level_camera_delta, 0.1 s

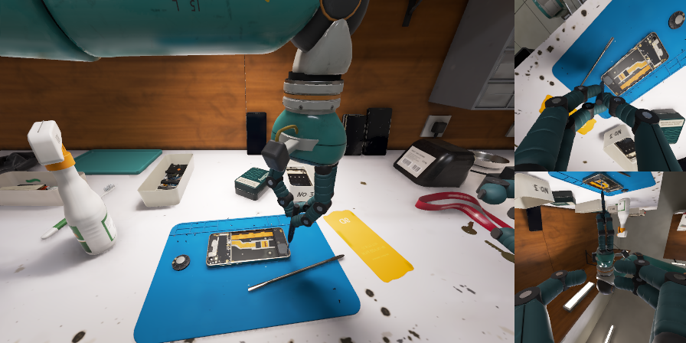R 220 115 142, -87 0 49, -49 1 -87, 33, tips 0 -26 130, 12 25 131, -12 24 131. L 58 186 220, 0 100 2, -79 -1 62, 0, tips 0 9 145, 12 -7 147, -12 3 143. Base. Head -1 29. Camera 1047, 0 48 88, 100 0 0

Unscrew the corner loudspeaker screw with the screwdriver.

R500500500500500500501t500500500i500500500m500500500 L501502502500470500500t500488494i500517492m500502499 B500500500 E500499
